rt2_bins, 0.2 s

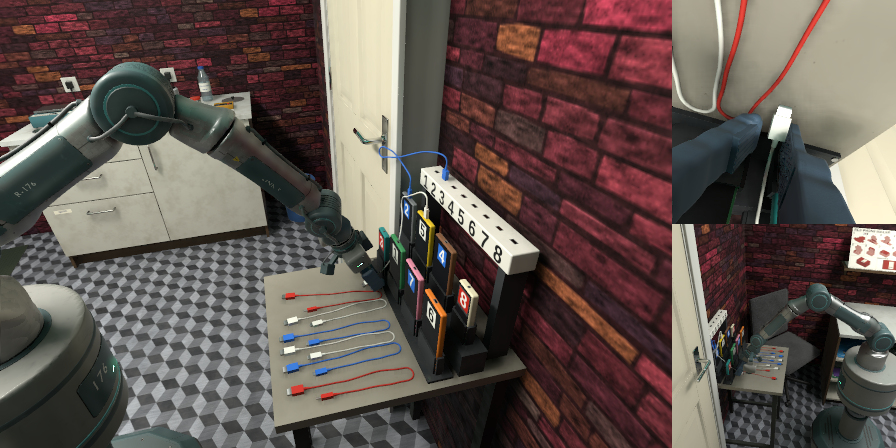R 770 100 758, 45 15 -88, -13 99 10, 23. Base. Camera 559 -603 1360, 16 84 -52, 97 -22 -6

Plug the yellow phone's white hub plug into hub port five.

0 128 128 128 128 128 128 189 128 128 128
